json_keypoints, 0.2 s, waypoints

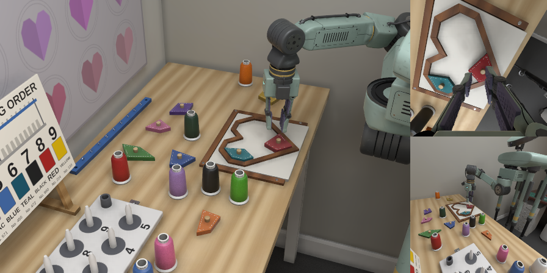R 523 -50 85, 3 0 -100, -81 -58 -3, 25. Base. Camera 41 964 829, 47 -67 -58, -83 -56 -2
{"arm": {"points": [519.8, -50.2, 205.2, 541.7, -36.9, 85.9, 505.0, -63.2, 84.7]}, "base": [0.0, 0.0, 0.000]}

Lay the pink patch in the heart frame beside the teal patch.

{"arm": {"points": [540.0, -36.3, 238.7, 579.4, -24.6, 123.7, 543.0, -50.5, 117.5]}}
